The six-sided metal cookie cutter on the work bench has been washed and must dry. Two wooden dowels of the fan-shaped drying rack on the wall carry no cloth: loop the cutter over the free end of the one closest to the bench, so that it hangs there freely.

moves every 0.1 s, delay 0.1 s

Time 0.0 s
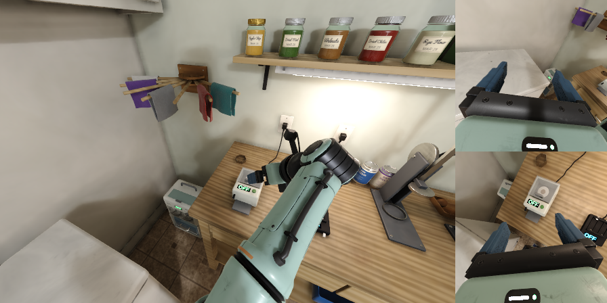C539 R530592331477580556596510525094e496572245 L420588199444525579581494559094e526586143

hold
R500501503
R499502509
R498505521
R497508535501501500500
R495511548502501499500
R494515558504502499500
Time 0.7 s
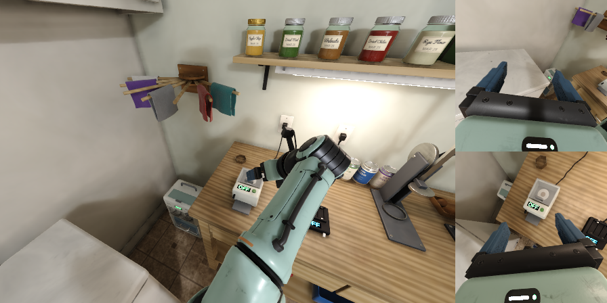C539 R529594338478579557596510524094e497570251 L420588199444525579581494559094e526586143

R494518564504502499500
R494520566505502499500
R494522566505502499500
R494523566505502499500
R494526565505502499500e513497540
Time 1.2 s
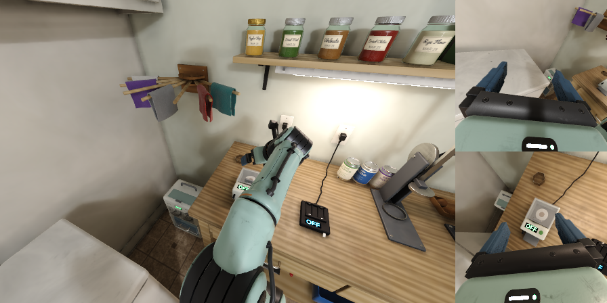C539 R527602363480577561597507523094e502567265 L420588199444525579581495559094e526586143

R494528564505502499500
R494530563505502499500
R494532562505502499500
R494534560505502499500
R495537559505502499500
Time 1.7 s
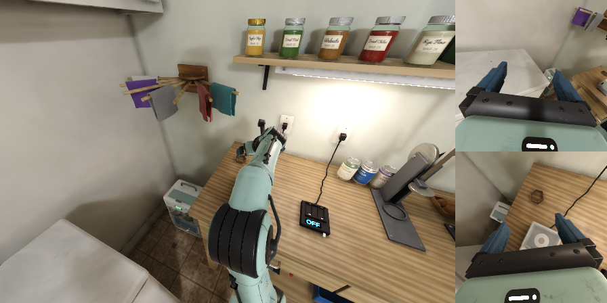C539 R524614389483573566598504521094e510567282 L420588199444525579581495559094e526586143

R495539557505502499500
R495542555505502499500
R495544553505503499500
R495547551505502499500
R495546547504502499500
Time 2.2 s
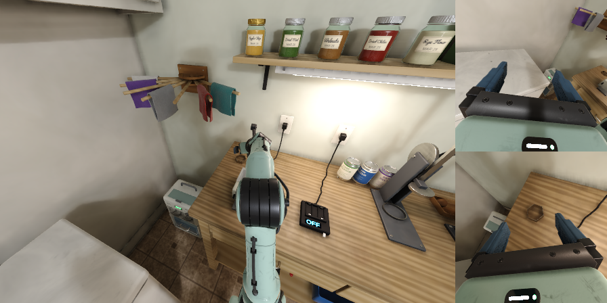C539 R522630412486569571598502518094e521572300 L420588199444525579581495559094e526586143

R495545541503501499500
R496538532
R497528522
R498517513
R499508507
